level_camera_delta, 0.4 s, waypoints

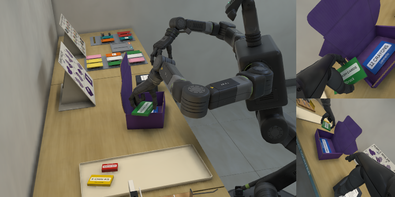R 21 659 2059, -13 98 -11, -75 -18 -64, 96, tips 15 -12 123, 23 104 125, 6 106 125, -10 40 66, -22 39 60. L -72 718 1641, 0 100 0, 94 0 -33, 70, tips 15 -5 124, 24 -90 125, 7 -90 125, -10 -42 56, -22 -42 51. Base. Camera 1643, -3 38 92, 100 8 0

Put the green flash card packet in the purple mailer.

R500501500500500500500t500501500i500502500m500500500r500500501l501500500 L513510658499469500485t501482499i499510500m500508499r500501501l501501501 B500500500
